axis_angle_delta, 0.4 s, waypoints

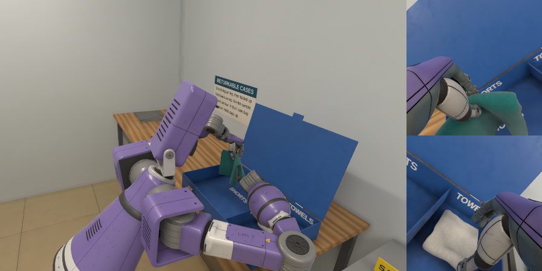R 529 -117 136, 16 0 -99, 99 0 16, 71, tips 15 4 125, 24 90 125, 6 90 126, -10 40 66. L 536 152 252, 15 1 -99, -99 1 -15, 7, tips 12 -37 125, 21 -58 126, 4 -59 126, -13 -52 122. Base. Camera -162 -718 789, 47 80 -37, 87 -48 6

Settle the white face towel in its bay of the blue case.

right position: 1.2 0.9 -6.1; rotation: -0.06 -0.96 0.28 1.6; gripper: 6.0; thumb: 0.0 0.5 0.0; index: 0.0 -0.8 0.0; middle: 0.0 -0.8 0.0; ring: 0.0 0.0 0.0
left position: 0.0 0.0 0.1; rotation: -0.31 -0.95 0.05 0.2; gripper: 0.0; thumb: 0.4 -0.9 -0.2; index: -0.1 0.6 -0.2; middle: 0.0 0.5 -0.2; ring: 0.0 0.1 -0.1
base: 0.0 0.0 0.0
